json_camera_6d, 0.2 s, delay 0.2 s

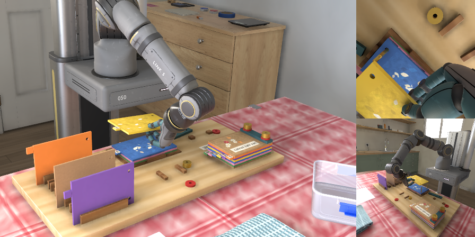R -72 28 1171, -63 -21 74, -5 97 24, 0, tips 14 33 104, 18 43 106, 6 44 105. Base. Camera 600, 4 -92 -39
{"arm": {"position": [-0.072, 0.028, 1.171], "rotation": [0.772, -0.115, 0.625, -0.049, 0.970, 0.239], "gripper": 0.000, "thumb": [0.014, 0.033, 0.104], "index": [0.018, 0.043, 0.106], "middle": [0.006, 0.044, 0.105]}, "base": [0.000, 0.000, 0.000]}

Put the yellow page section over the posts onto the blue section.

{"arm": {"position": [-0.062, 0.033, 1.183], "rotation": [0.767, -0.086, 0.636, -0.063, 0.976, 0.208], "gripper": 0.000, "thumb": [0.018, 0.063, 0.087], "index": [0.015, 0.020, 0.093], "middle": [0.004, 0.033, 0.098]}, "base": [0.000, 0.000, 0.000]}
